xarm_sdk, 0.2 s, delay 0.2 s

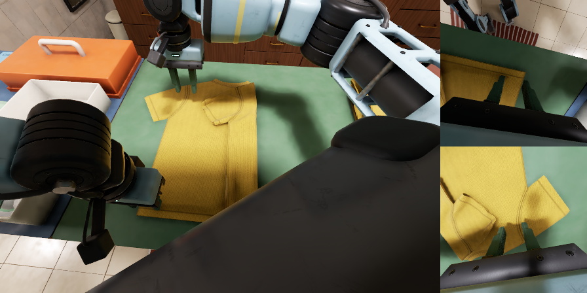R 595 -155 57, -1 0 -100, 58 81 -1, 34. L 355 46 35, 0 0 -100, 58 82 0, 37. Base. Head -30 58. Camera 198 -35 396, 46 -27 -85, -50 -87 0
right.set_servo_cartesian([595.5, -155.3, 57.5, -179.4, -0.4, 144.5])
right.set_gripper_position(263)
left.set_servo_cartesian([355.4, 45.5, 34.8, -180.0, 0.3, 144.7])
left.set_gripper_position(287)
base.move(0.0, 0.0, 0.0)
head.move(-30.0, 57.9)

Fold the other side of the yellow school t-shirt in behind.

right.set_servo_cartesian([636.1, -98.0, 48.2, -179.6, -0.2, 144.4])
left.set_servo_cartesian([355.5, 45.7, 34.9, -179.9, 0.3, 144.7])
head.move(-29.9, 57.9)
